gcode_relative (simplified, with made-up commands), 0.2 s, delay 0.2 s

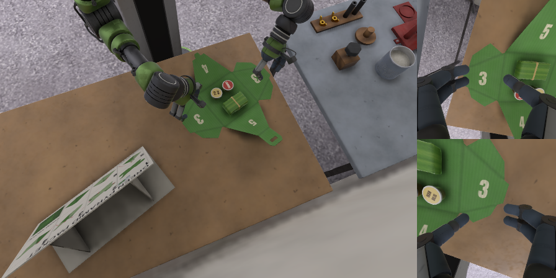R 410 -147 839, 7 5 -100, 30 -95 -2, 57, tips 0 -38 136, 12 36 136, -12 36 137. L 481 158 851, 20 -8 -98, -1 -100 8, 56, tips 0 37 136, 12 -36 136, -12 -37 137. Base. Camera 733 -329 1655, -22 19 -96, 61 79 2

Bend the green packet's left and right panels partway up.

T1 G91 G1 X2.2 Y-1.5 Z-12.7 A0.9 B1.1 C-3.3 S57.2
T2 G91 G1 X-3.6 Y2.9 Z-14.9 A-0.5 B2.0 C-0.1 S56.3
